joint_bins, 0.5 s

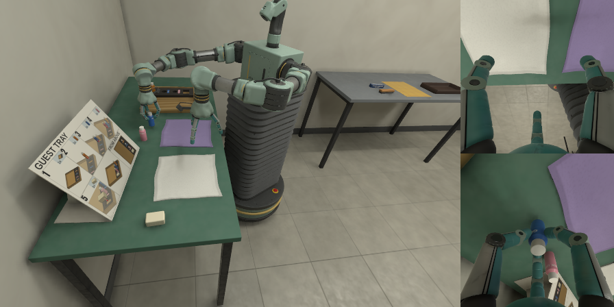R joints 81 31 -82 64 -134 109 87, 622 -259 75, 0 0 -100, 0 100 0, 26, tips 0 -19 146, 18 11 146, -19 11 146. L joints 98 29 -94 94 -119 109 -61, 524 133 169, 0 0 -100, 0 -100 0, 142, tips 0 82 147, 71 -41 147, -71 -41 147. Torso joints 339. Base. Camera 935 829 715, -50 -59 -64, -80 59 7

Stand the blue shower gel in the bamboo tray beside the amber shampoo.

138 181 126 176 135 141 117 19 128 128 128 128 128 128 128 128 128 128 128 128 128 128 128 128 255 128 128 128 128 128 128 128 128 128 128 128 128 128
